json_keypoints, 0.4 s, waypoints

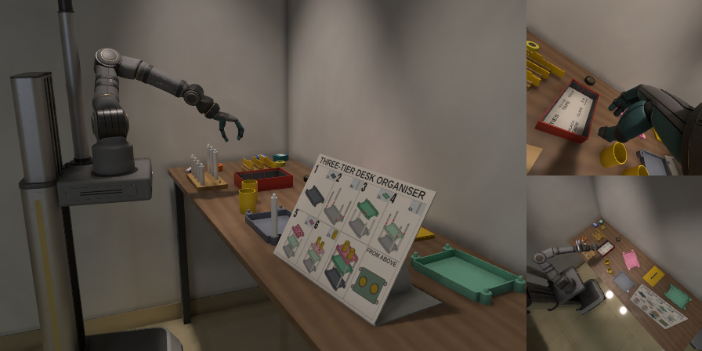R 479 179 211, 17 7 -98, 98 -13 16, 32, tips 13 17 105, 18 62 105, 3 62 105. Base. Camera 217 -1719 580, 19 95 -26, 98 -20 -2
{"arm": {"points": [459.0, 171.2, 329.1, 453.7, 182.6, 206.9, 504.9, 175.9, 215.2], "thumb": [12.8, 16.8, 104.7], "index": [18.2, 61.9, 105.5], "middle": [3.1, 61.6, 105.3]}, "base": [0.0, 0.0, 0.000]}

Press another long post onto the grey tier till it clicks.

{"arm": {"points": [424.5, 308.4, 288.4, 398.9, 303.5, 168.4, 450.4, 312.7, 168.5], "thumb": [13.1, 17.0, 104.8], "middle": [3.2, 61.2, 105.3]}}
